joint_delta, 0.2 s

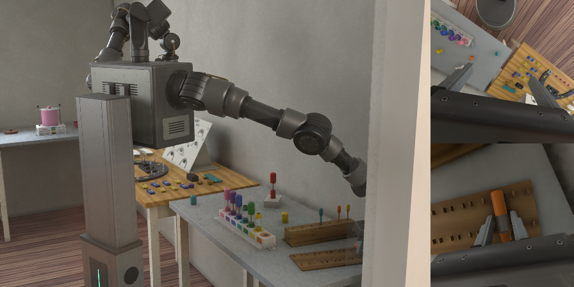R joints 57 62 -121 40 -14 47 -135, 420 -675 24, 22 32 -92, 82 -57 0, 33. L joints 136 28 -93 138 -69 41 -154, 331 159 501, 0 0 -100, 0 100 0, 110. Torso joints 924. Base. Camera -1040 -1374 734, 71 67 -21, 68 -73 -2

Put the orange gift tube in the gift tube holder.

R499500500500500500500486 B500500500
